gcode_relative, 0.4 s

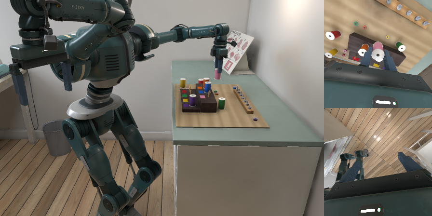R 340 -486 338, 0 0 -100, 0 -100 0, 110. L 358 483 178, 0 0 -100, 70 -71 0, 33. Base. Camera 934 -822 568, -54 74 -40, 81 59 0

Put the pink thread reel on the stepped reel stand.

T2 G91 G1 X6.5 Y-77.6 Z-5.9 A0.0 B0.0 C0.0 S26.0
